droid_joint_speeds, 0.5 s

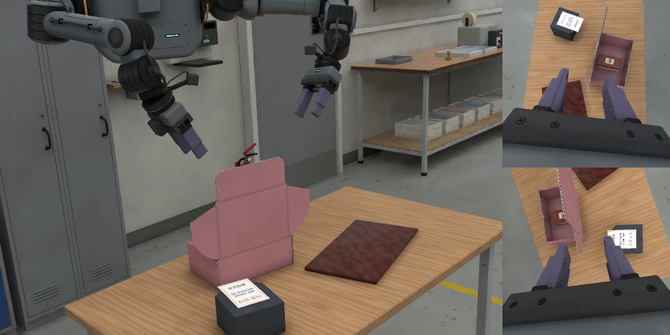R joints 88 9 -98 49 -69 32 -152, 600 -2 1173, -15 49 -86, 95 30 0, 50. L joints 19 84 -27 114 -51 14 -132, 453 336 1193, 34 -56 -76, -92 -38 -13, 50. Torso joints 636. Base. Camera 1877 -240 1502, -92 27 -28, 29 95 -6

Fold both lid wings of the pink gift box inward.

[-0.30, -0.12, -0.17, -0.07, 0.39, -0.37, 0.22, 0.47, 0.13, -0.33, -0.35, -0.15, -0.24, -0.64, -0.46, 0.47, 0.003, 0.000, 0.000, -0.001]
